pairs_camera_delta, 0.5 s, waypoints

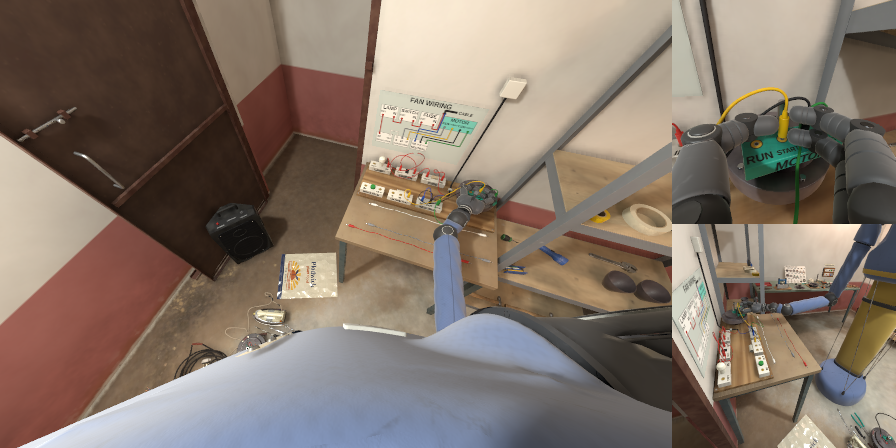R 684 -160 1055, 69 -55 47, 72 56 -41, 11, tips 0 -18 158, 15 15 160, -15 15 160. Base. Camera 1734, 0 -54 -84

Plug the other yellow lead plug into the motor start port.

position x=+1 y=-4 z=-5 rotation rx=-0.2 ry=+0.1 rz=+0.0 grip=+7 thumb thumb_x=+0 thumb_y=-3 thumb_z=+0 index index_x=+0 index_y=+4 index_z=+0 middle middle_x=+0 middle_y=+5 middle_z=+0 | base forward=+0 left=+0 turn_left=+0.0
